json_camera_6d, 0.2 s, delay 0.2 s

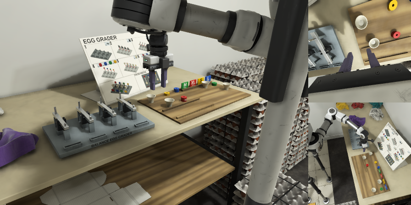R 15 -67 955, -1 92 39, 80 -23 56, 42. Base. Camera 423, 1 -92 -39
{"arm": {"position": [0.015, -0.067, 0.955], "rotation": [-0.603, -0.312, 0.734, 0.798, -0.230, 0.558], "gripper": 0.042}, "base": [0.000, 0.000, 0.000]}

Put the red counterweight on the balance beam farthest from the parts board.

{"arm": {"position": [0.090, -0.087, 1.013], "rotation": [-0.620, -0.314, 0.719, 0.785, -0.237, 0.573], "gripper": 0.042}, "base": [0.000, 0.000, 0.000]}
